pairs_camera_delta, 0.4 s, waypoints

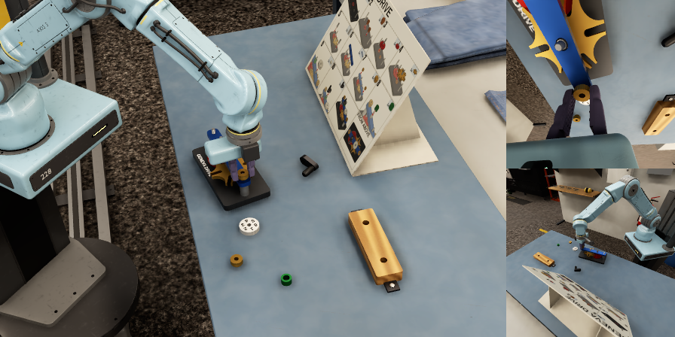R -10 4 1489, 7 75 66, 95 -26 19, 23. Camera 1064, -7 -75 -66

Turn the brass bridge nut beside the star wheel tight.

position x=-2 y=+8 z=-5 rotation rx=+4.2 ry=+40.4 rz=+36.3 grip=-23
